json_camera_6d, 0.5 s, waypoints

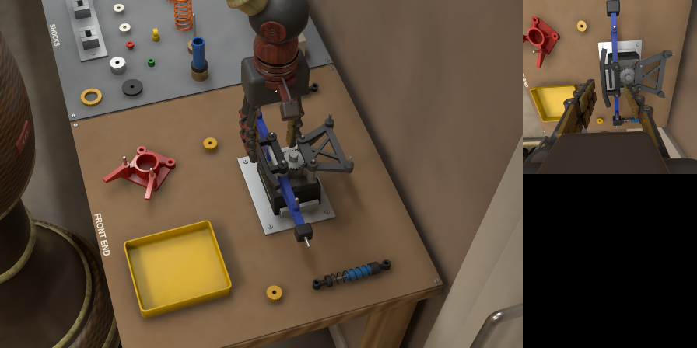R 16 -54 1299, -2 58 81, 96 -22 19, 55. Camera 1191, 2 -58 -82
{"arm": {"position": [0.016, -0.054, 1.299], "rotation": [-0.290, -0.781, 0.553, 0.957, -0.222, 0.188], "gripper": 0.055}}

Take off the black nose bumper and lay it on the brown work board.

{"arm": {"position": [0.015, -0.058, 1.310], "rotation": [-0.292, -0.784, 0.548, 0.956, -0.226, 0.187], "gripper": 0.055}}
